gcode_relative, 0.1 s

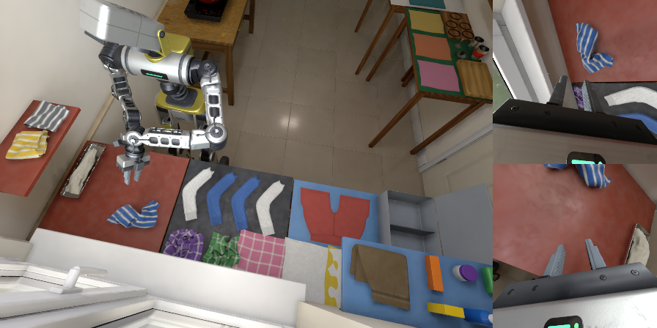R 352 -130 879, 64 0 -77, 59 -64 49, 39. L 530 25 1066, 56 -18 -81, -70 42 -58, 30. Base. Camera 780 551 1980, -43 -9 -90, -24 97 2

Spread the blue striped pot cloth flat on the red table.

T2 G91 G1 X1.9 Y2.9 Z-16.3 A1.3 B2.1 C-2.2 S30.3
